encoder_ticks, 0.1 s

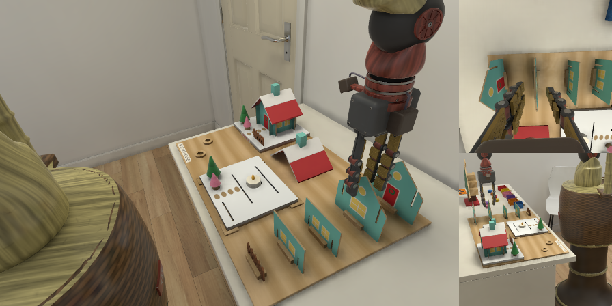R joints -3 24 28 89 0 39 79, 618 31 119, -1 0 -100, -97 -23 1, 43. Torso joints 249. Camera 338 -312 475, 8 82 -57, 98 -17 -11
2016,2316,2363,3065,2053,2497,2949,43,249

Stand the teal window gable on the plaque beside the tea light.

2017,2325,2370,3062,2053,2480,2955,43,249
